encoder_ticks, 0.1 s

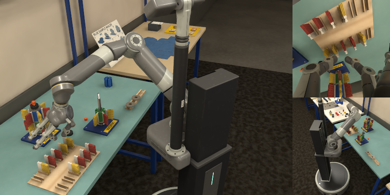R joints -20 46 75 96 -84 85 -13, 306 550 151, 20 13 -97, -11 99 11, 21, tips 0 -23 176, 30 124 157, 0 21 178, -30 124 157. Torso joints 690. Base. Camera -800 831 986, 70 -49 -51, -58 -82 -1
1824,2567,2906,3138,1093,3014,1902,21,0,-23,176,30,124,157,0,21,178,-30,124,157,690,0,0,2048

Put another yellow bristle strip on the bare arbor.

1751,2618,2887,3068,1076,3003,1771,21,0,-23,176,30,124,157,0,21,178,-30,124,157,691,0,0,2048
